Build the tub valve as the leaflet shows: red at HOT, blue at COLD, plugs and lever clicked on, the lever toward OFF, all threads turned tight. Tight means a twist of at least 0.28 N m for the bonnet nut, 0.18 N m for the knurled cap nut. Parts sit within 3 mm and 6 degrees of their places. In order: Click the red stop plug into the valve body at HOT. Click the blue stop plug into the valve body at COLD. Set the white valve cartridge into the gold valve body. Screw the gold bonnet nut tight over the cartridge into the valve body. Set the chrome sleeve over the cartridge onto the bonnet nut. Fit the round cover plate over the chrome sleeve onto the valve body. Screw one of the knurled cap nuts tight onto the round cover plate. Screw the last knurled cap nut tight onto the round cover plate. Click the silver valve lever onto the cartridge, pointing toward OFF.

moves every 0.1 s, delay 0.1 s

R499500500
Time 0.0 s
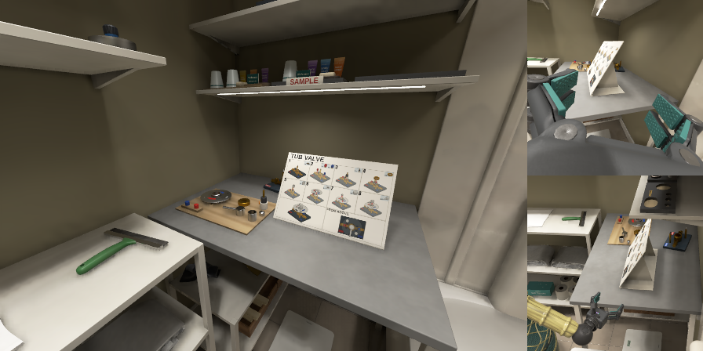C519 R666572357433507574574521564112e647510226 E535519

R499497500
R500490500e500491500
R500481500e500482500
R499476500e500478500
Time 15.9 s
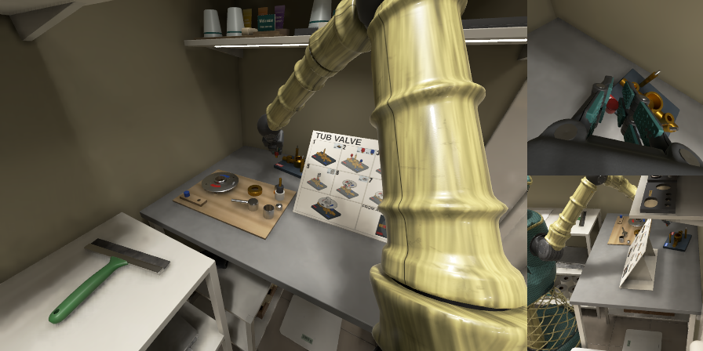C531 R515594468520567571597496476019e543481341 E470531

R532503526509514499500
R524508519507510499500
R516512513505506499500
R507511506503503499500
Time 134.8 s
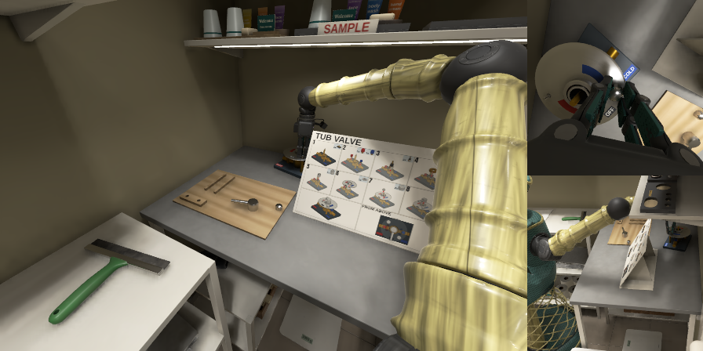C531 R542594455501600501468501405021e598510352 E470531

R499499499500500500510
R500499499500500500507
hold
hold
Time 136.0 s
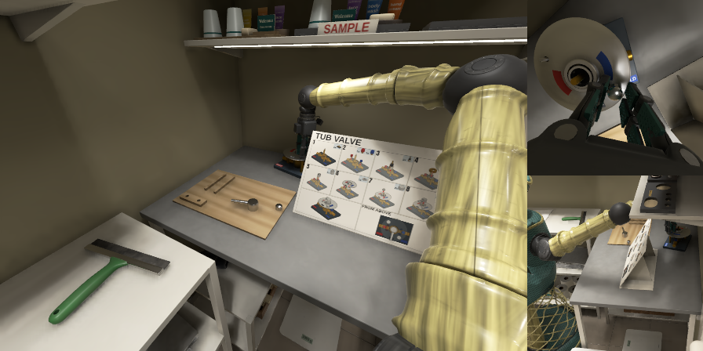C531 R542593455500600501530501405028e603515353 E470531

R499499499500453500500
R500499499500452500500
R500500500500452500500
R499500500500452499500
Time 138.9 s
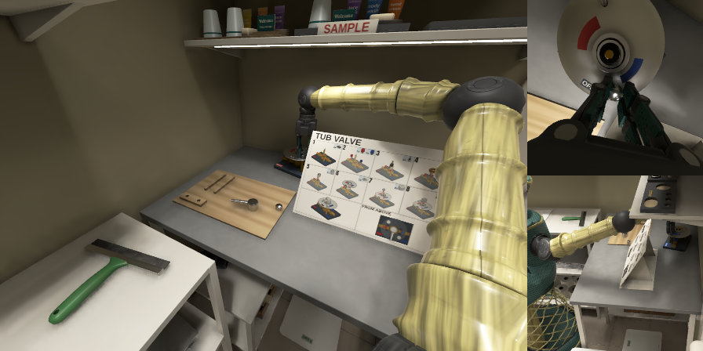C531 R542594455500600500594500466021e608524355 E470531

hold
hold
R500497500500497500500
R500496500500498500500
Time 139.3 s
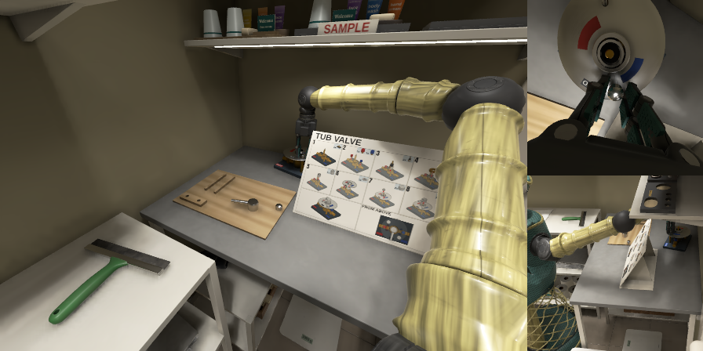C531 R542594455500600500594500466029e608524355 E470531

R499498499501516500500
R499500499501537500500
R499500499500546500500
R500500499500545500500
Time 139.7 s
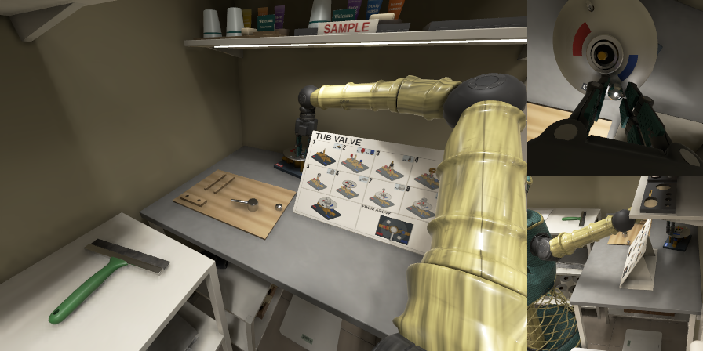C531 R542594455500600501583501444029e607522354 E470531

R500501500500533500500
R500501499500520500500
R500500499500509500500
hold
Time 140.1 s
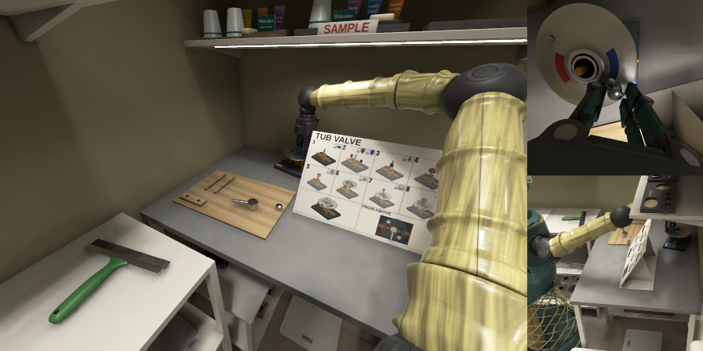C531 R542594455500600501545501411029e605518354 E470531

R499499500
R499500500500500500489
hold
hold
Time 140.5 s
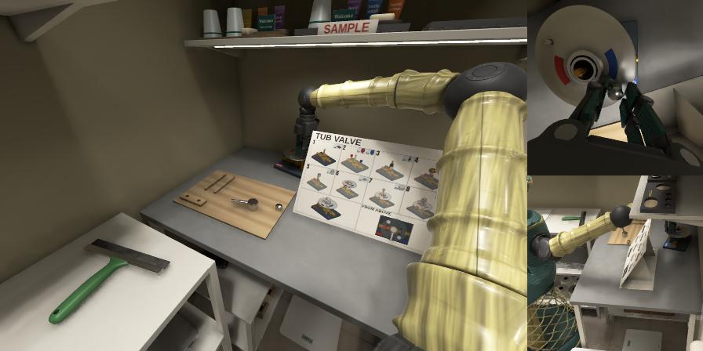C531 R542594455500600501543501410024e605518354 E470531

hold
R499499499500503500500
R499499499500518500495
R499499499500534500500e489486497
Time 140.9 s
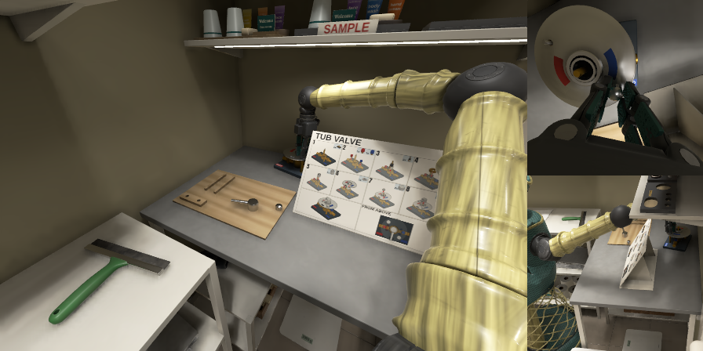C531 R542594455500600501541501409021e605518354 E470531

R499499499500542500500
R499499499500541499500
R500499499500531499500
R500499499500519500500
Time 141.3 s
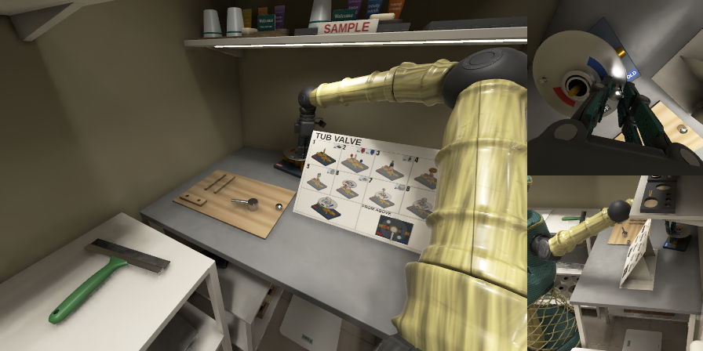C531 R542594455500600501485501401021e600512352 E470531

R499499499500508500500
R499499499500502500500
hold
hold
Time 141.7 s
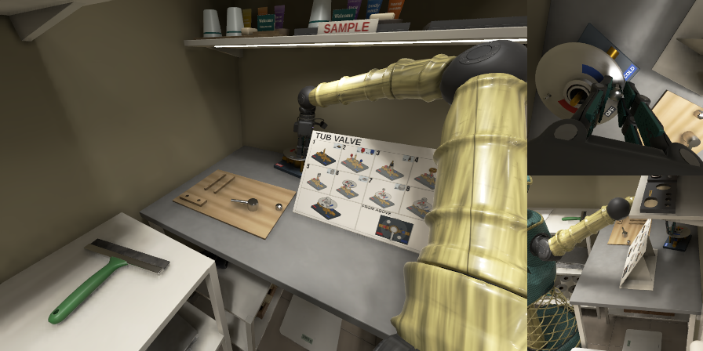C531 R542594455500600501468501405021e598510352 E470531

R500499499500500500510
R500499499500500500507
hold
hold
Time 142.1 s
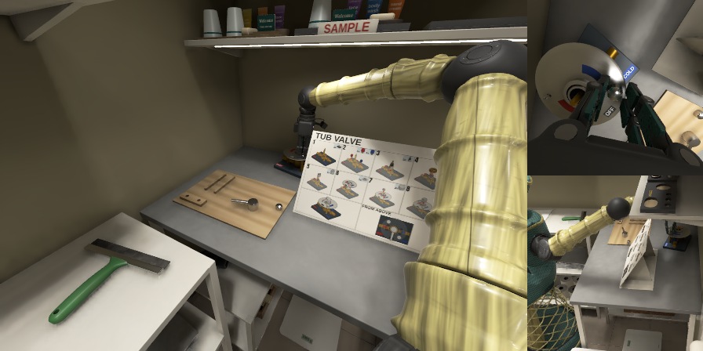C531 R542594455500600501468501405028e598510352 E470531

R499499500500498500500
R499497500500496500500
R499496499500485500500
R500498499500467500500
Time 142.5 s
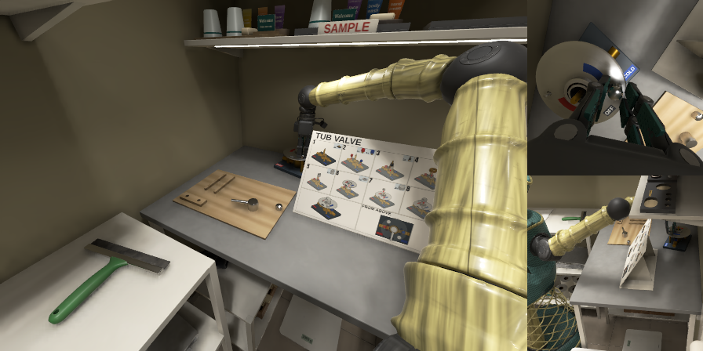C531 R542593455500600501474501404028e599510352 E470531

R500500499500455500500
R500500500500453500500
R499499500500452499500
R499499499500452499500
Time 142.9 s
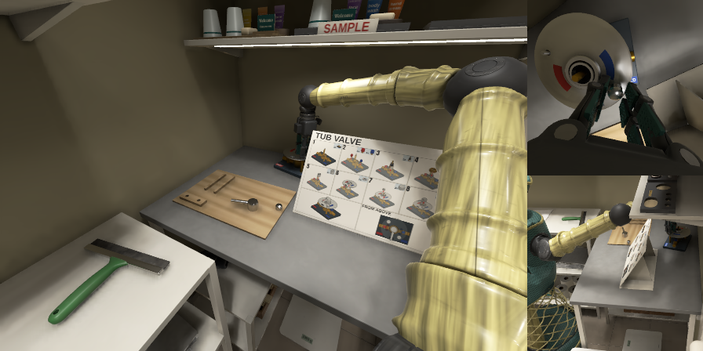C531 R542593455500600501538501408028e603516353 E470531

R499499499500452500500
R500500500500453500500
R500500500500452500500
R499500499499452500500
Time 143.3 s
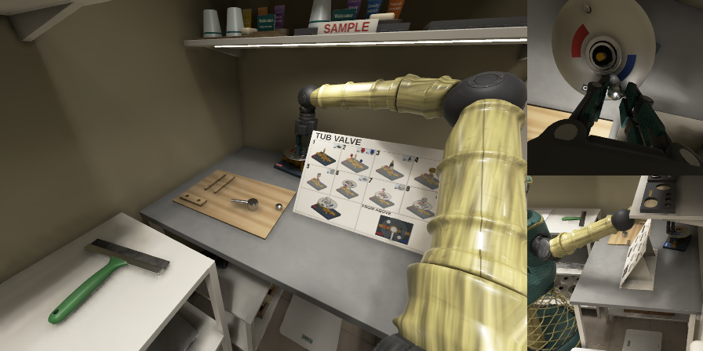C531 R542593455500600501590500457028e607522355 E470531

R499500499500453500500
R499500499500453500500
R500501499500460500500
R499501500500474500500
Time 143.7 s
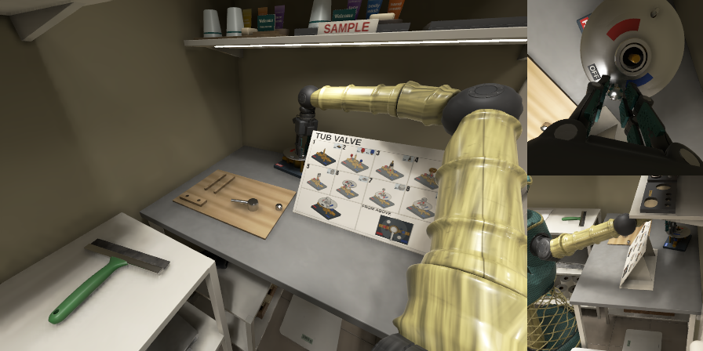C531 R542594455500600501596500527028e610527356 E470531

R499500500500487500500
R499499499500495500500
hold
hold
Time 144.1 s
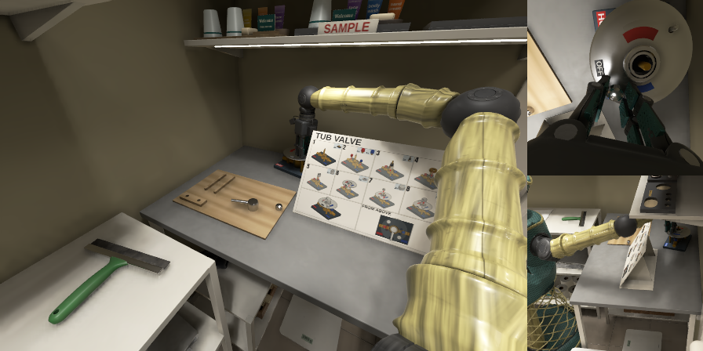C531 R542594455500600501590500545028e611529356 E470531

R500500500500500500489
hold
hold
R499499499
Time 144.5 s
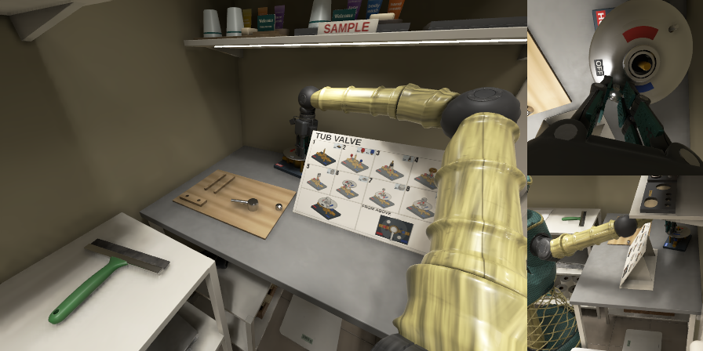C531 R542594455500600501589500545021e611529356 E470531

R499499499500511500500
R499499499500529500500
R499499499500541500500
R499499499500545500500
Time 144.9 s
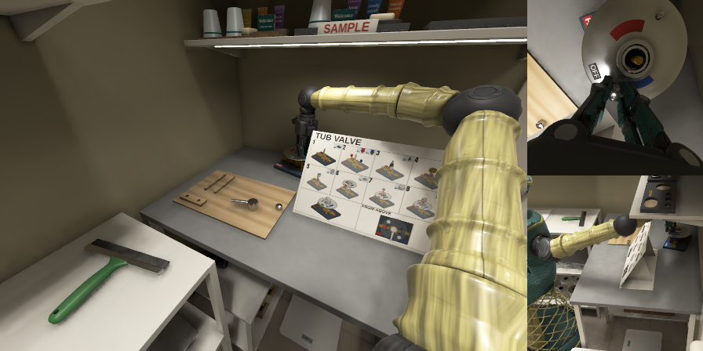C531 R542594455500600501599500517021e610528356 E470531

R499499499500539500500
R499499499500526500500
R499499499500513500500
R499499499500505499500
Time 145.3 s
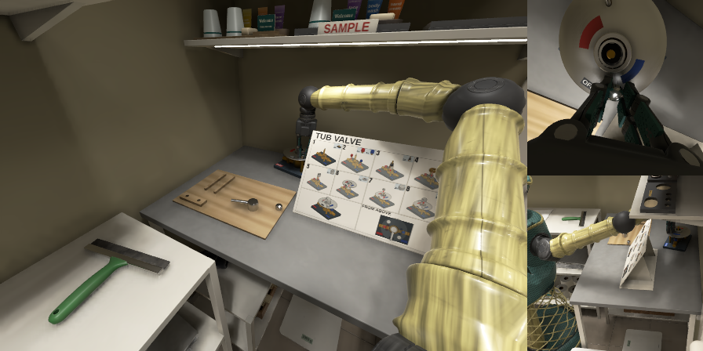C531 R542594455500600501595500468021e609524355 E470531

hold
R499499499500500500500
hold
R499499499500500500510
R499499499500500500508
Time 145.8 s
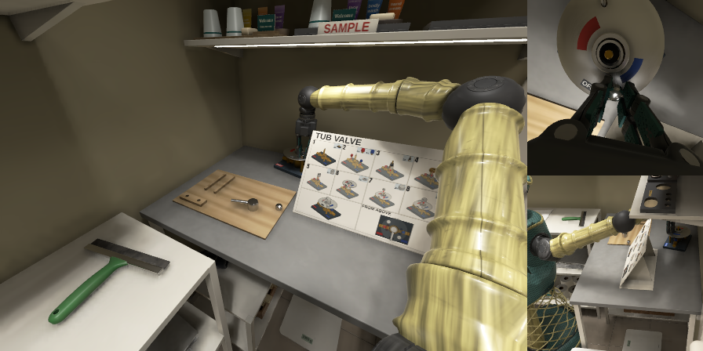C531 R542594455500600501594500466021e608524355 E470531

hold
hold
R500498500500498500500
R499496500500495500500
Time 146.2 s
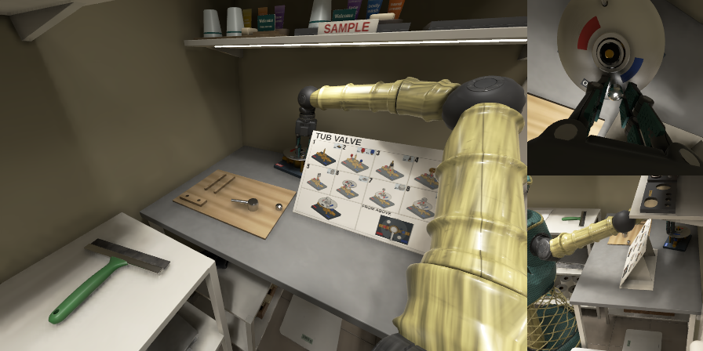C531 R542594455500600501594500466029e608524355 E470531

R499497499500506500500
R500499499500528500500
R500500499500543500500
R499500499501547500500
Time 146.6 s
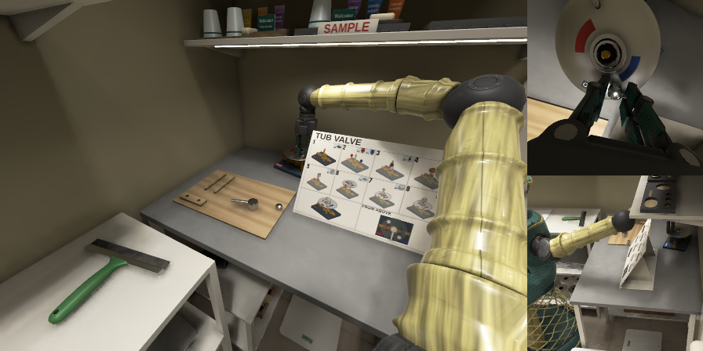C531 R542593455500600500587500451029e607522355 E470531

R499501499501539500500
R500501500500525500500
R500501500500514500500
hold
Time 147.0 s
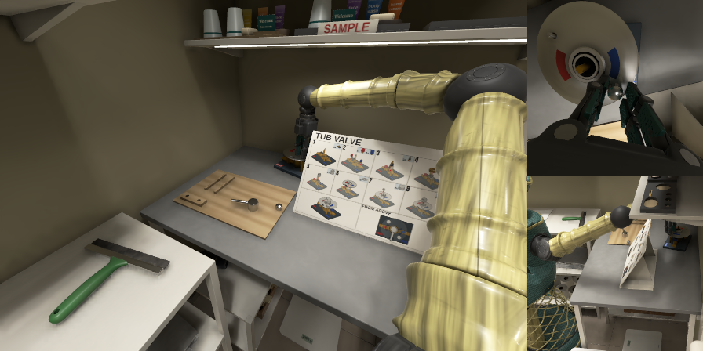C531 R542594455500600501547501412029e605518354 E470531

hold
hold
R500499499500500500489
hold
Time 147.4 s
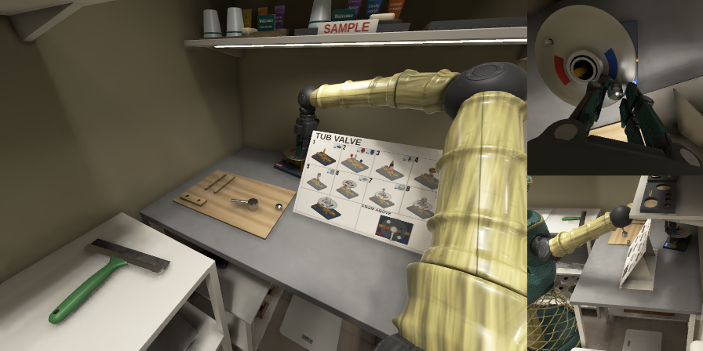C531 R542594455500600501543501410029e605518354 E470531

hold
hold
R499499500500510500500
R499499500500527500495
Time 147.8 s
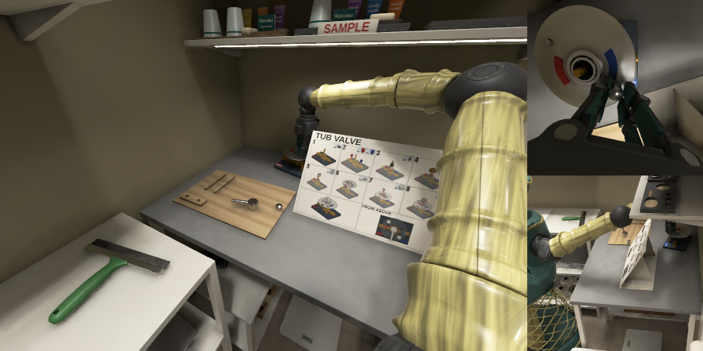C531 R542594455500600501543501410021e605518354 E470531

R499499499500539500500
R499499499500543500500
R499499499500536500500
R499499499500524500500
